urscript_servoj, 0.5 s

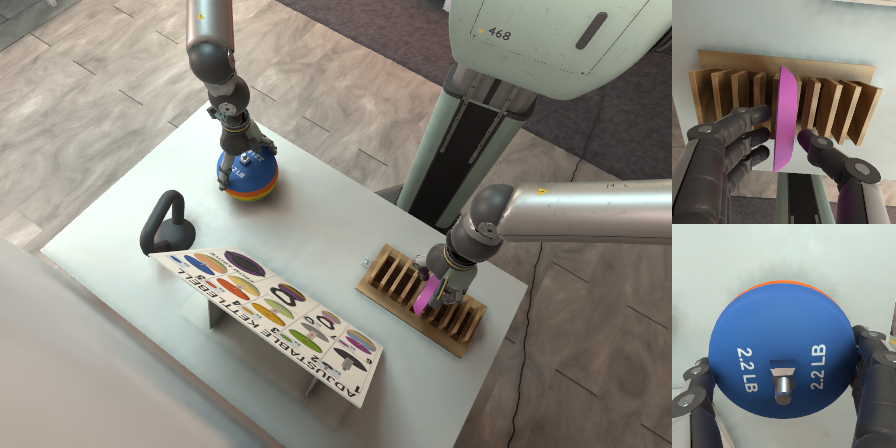R joints -49 97 14 115 -56 -11 -50, 333 -474 89, -1 -1 -100, -97 24 0, 126, tips 0 -78 144, 23 71 147, 0 75 146, -23 72 147. L joints 102 8 -127 108 -53 1 -93, 430 33 123, 0 1 -100, -16 -99 -1, 27, tips 0 23 145, 23 -21 147, 0 -22 146, -23 -21 146. Torso joints 817. Base. Camera 761 -91 899, -42 -13 -90, -41 91 6
servoj([-0.8564, 1.6901, 0.2472, 2.0144, -0.9836, -0.1882, -0.8748]) # right
rq_move(0) # right
set_thumb([0.000, -0.078, 0.144]) # right
set_index([0.023, 0.071, 0.147]) # right
set_middle([0.000, 0.075, 0.146]) # right
set_ring([-0.023, 0.072, 0.147]) # right
servoj([1.7772, 0.1393, -2.2252, 1.8786, -0.9228, 0.0212, -1.6239]) # left
rq_move(201) # left
set_thumb([0.000, 0.023, 0.145]) # left
set_index([0.023, -0.021, 0.147]) # left
set_middle([0.000, -0.022, 0.146]) # left
set_ring([-0.023, -0.021, 0.146]) # left
set_torso([0.817])
set_base([0.000, 0.000, 0.0000])

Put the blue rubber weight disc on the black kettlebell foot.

servoj([-0.8643, 1.6975, 0.2476, 2.0151, -0.9700, -0.1847, -0.8705]) # right
rq_move(11) # right
set_thumb([0.000, -0.039, 0.152]) # right
set_index([0.023, 0.046, 0.152]) # right
set_middle([0.000, 0.053, 0.152]) # right
set_ring([-0.023, 0.047, 0.152]) # right
servoj([1.7716, 0.1367, -2.2255, 1.8715, -0.9234, 0.0204, -1.6184]) # left
set_index([0.023, -0.021, 0.146]) # left
set_middle([0.000, -0.021, 0.146]) # left
set_base([0.000, 0.000, 0.0001])
